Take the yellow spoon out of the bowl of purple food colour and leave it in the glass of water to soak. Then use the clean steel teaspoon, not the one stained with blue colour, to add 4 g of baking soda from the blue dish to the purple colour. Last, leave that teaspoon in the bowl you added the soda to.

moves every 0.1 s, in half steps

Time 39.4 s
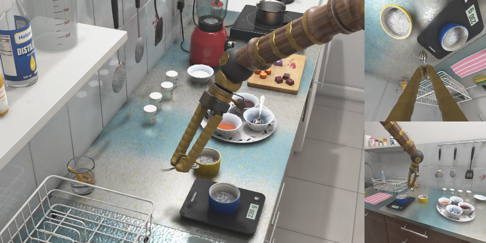C535 R503744539453583471554501416004

R577482430485504519500
R577488436484506523500
R572494441484504523500
R558496453486502520500
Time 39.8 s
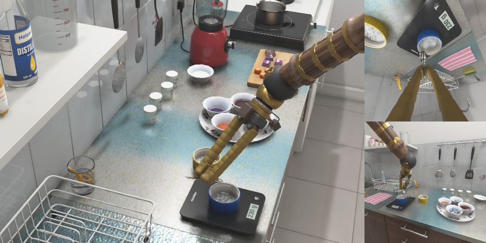C535 R519742525438570465550501413004

R539496468490500513500
R522498482494500506500
hold
R501500499
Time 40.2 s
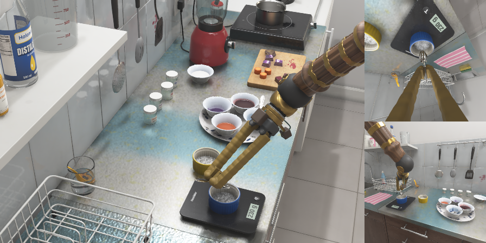C535 R523742522434566463549500413004

hold
hold
R503508500499500501500
R506518503497500503500
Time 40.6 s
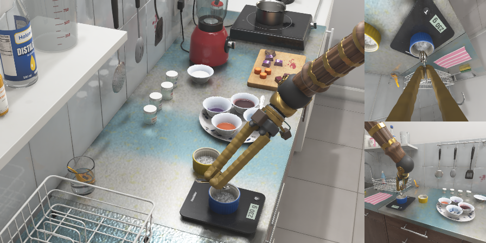C535 R524743522434565463550500413004

R510528507497500506500
R512536508496500507500
R511536505
R510532504499500501500
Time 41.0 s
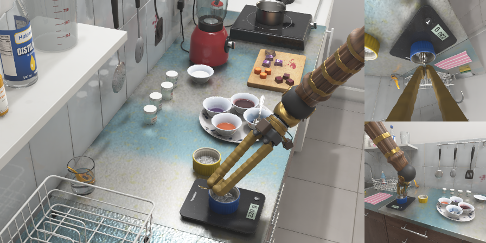C535 R526751523431561461550500413004

R506520503
R501512501500500500514
R500506500
hold
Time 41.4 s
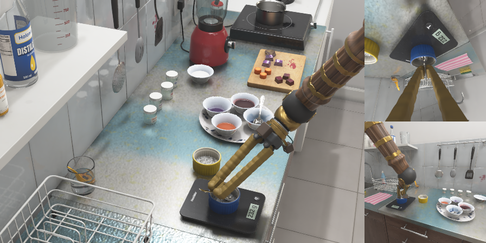C535 R526753524431561461549500413004

hold
hold
hold
hold
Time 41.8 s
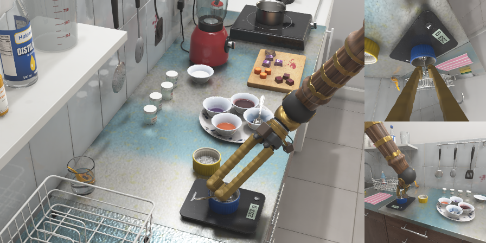C535 R526753524431561461549500413020

hold
hold
hold
hold
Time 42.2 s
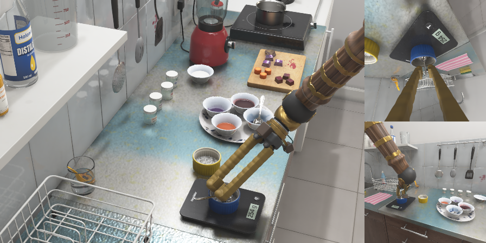C535 R526753524431561461549500413020

hold
R499494499501500496504
R497490497504500490500
R491486495511500483500
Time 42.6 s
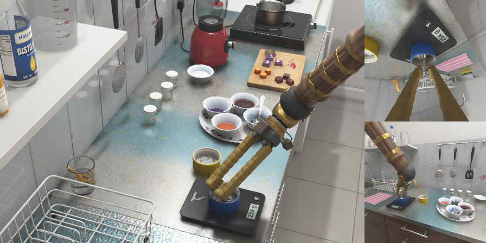C535 R526752523435566462549499413020

R486486492514500477500
R478492488515500473500
R473502485516500471500
R470506482516500474500
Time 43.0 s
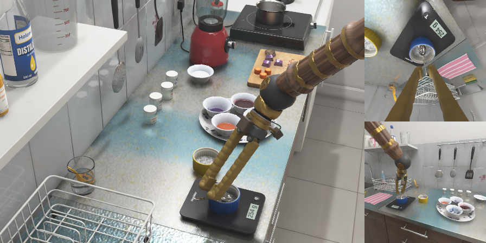C535 R521751520450581471550500413021

R471512484514500477500
R477518486512502481500
R483524489508502486500
R488520492504500493500
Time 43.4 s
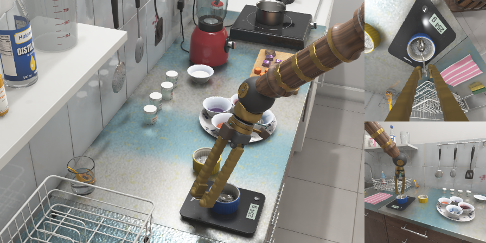C535 R516755518461589478549500413024

R493514496503500497500
R499506499501500499500
hold
hold
hold
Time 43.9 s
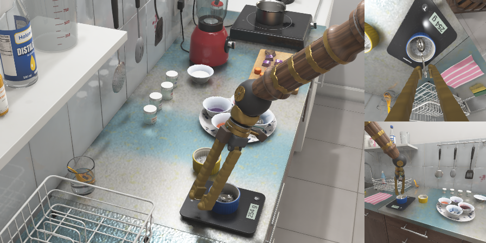C535 R516757517462590479549500413024

hold
hold
hold
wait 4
R500500500500500500476
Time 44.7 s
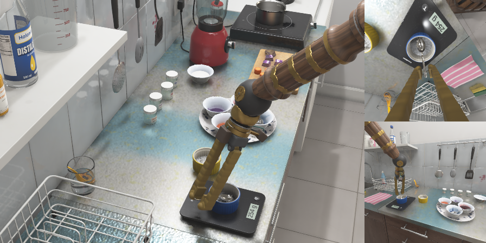C535 R516757517462590479549500413024

hold
hold
hold
hold
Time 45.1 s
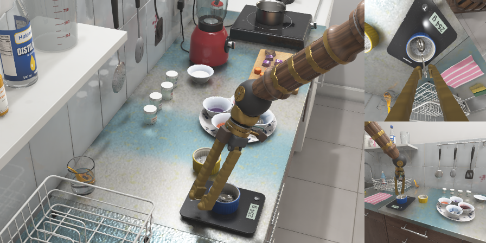C535 R516757517462590479549500413022

hold
hold
hold
hold
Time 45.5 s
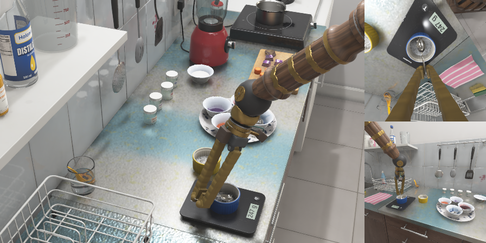C535 R516757517462590479549500413005

hold
hold
hold
R500496500499500501500
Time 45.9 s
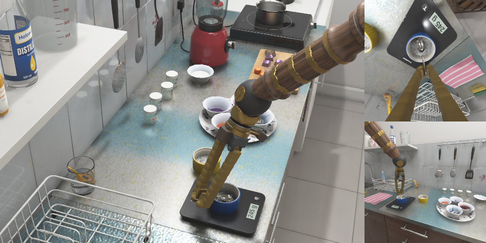C535 R516757517462590479549500413004

R497488500497500506500
R496478499495500511500
R496468499489502517500
R497462497485502524500
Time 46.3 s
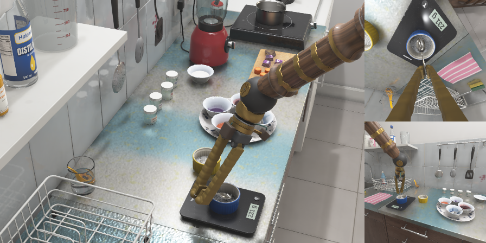C535 R515752517455586475549500413004

R500462494484500529500
R504464493482498530500
R505466491481498532500
R505468491481500532500
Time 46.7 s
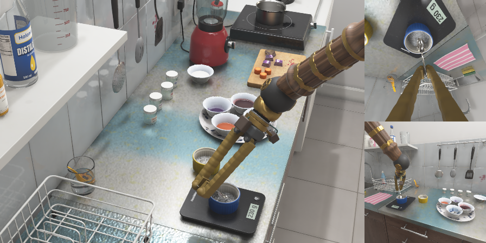C535 R515744515438570465549500413004

R507468493482500533500
R506478494484498529500
R504494496488498522500
R504510498493498513500
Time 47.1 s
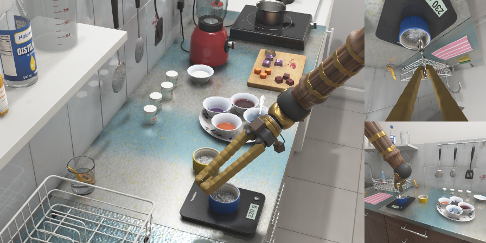C535 R517740514425551458549500413004

R506522503
R510522510500500497500
R513516515503500494500
R516508518505500491500
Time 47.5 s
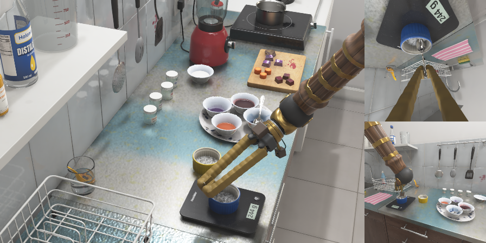C535 R518744516425550457550500413004

R517506519505500491500
R516506518505500489500
R513508515505500489500
R507510510508500486500
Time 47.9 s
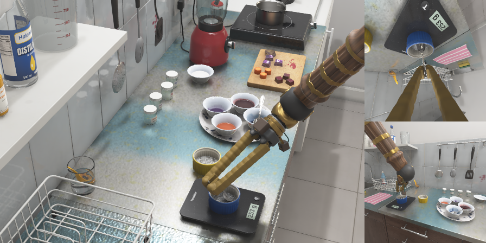C535 R522746520429557459550500413004

R497516500511500483500
R490520496514500477500
R489520495515502476500
R487520493515500476500
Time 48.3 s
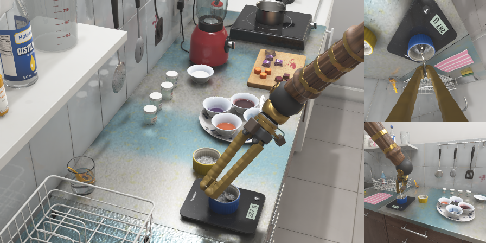C535 R520750520439571465550500413004

R487520490515500476500
R487518490515500473500
R487516493516500471500
R490514493516500471500
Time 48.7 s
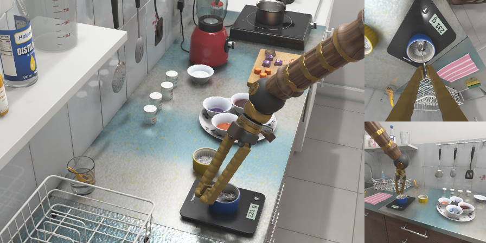C535 R518754518455585474550499413004

R490510493518500470500
R491508495519500468500
R491506495519500468500
R493502496518500470500
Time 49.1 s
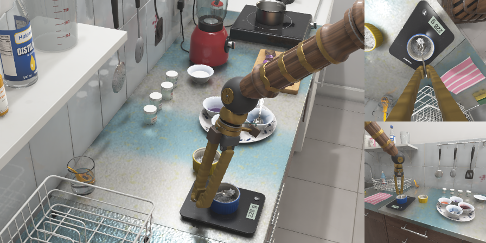C535 R515756517476596486550500413004

R493502499518500467500
R496502499518500467500
R497500500518500467500
R499496501516500471500
